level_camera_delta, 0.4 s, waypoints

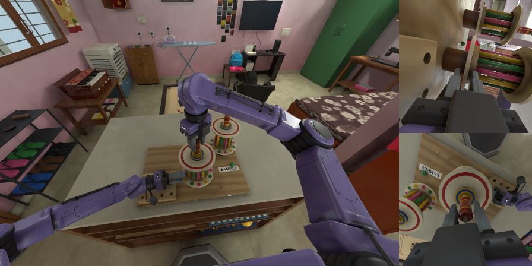R -10 373 324, 0 100 0, -72 0 -69, 35. L -81 579 302, 95 14 30, 13 -99 4, 24. Base. Camera 659, 0 70 71, 100 0 0

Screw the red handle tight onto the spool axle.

R500500500501592500465 L500500500500500500482 B500500500
